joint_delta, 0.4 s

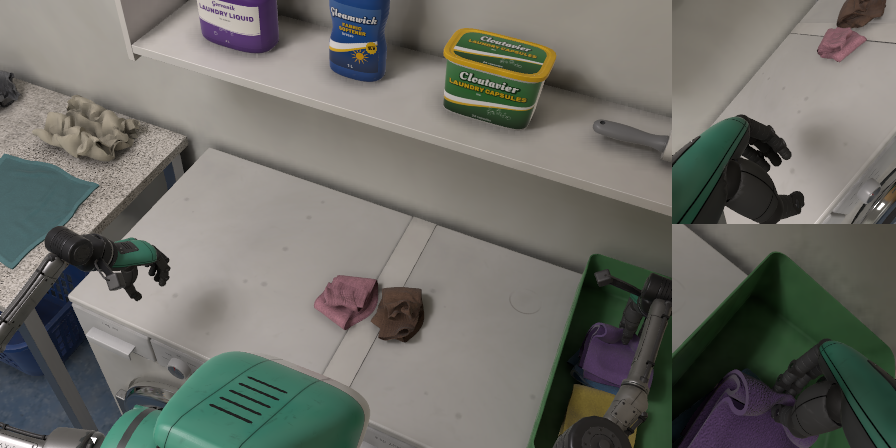R joints 108 54 -82 40 84 -74 -2, 641 -551 919, -20 5 -98, 96 -21 -21, 5, tips 12 35 125, 21 54 126, 4 55 126, -13 48 122, -28 49 109. L joints 99 98 -62 115 107 -73 -11, 450 376 1006, 1 0 -100, -87 50 -1, 38, tips 15 -20 125, 21 -73 125, 4 -73 125, -13 -73 122, -27 -75 110. Torso joints 159. Base. Camera -271 -184 2066, 67 17 -72, 25 -97 0

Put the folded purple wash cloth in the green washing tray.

R490481503466502513486495t505520493i499490496m501493497r500499499l500500500 L500500500500500500500499t500501500i500500500m500500500r500500500l500500500 B500500500
